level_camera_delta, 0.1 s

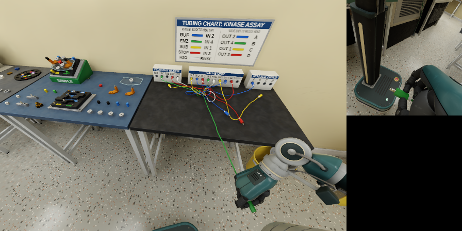R 242 500 78, 12 95 -29, -98 7 -20, 1, tips 19 35 107, 19 57 107, 6 45 63, -11 43 55, -23 42 51. Base. Head -12 46. Camera 534, 0 72 69, 100 0 0

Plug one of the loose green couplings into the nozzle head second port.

R500500494500500500499t501509496i501492495m500500500r501500500l501499500 B500500500
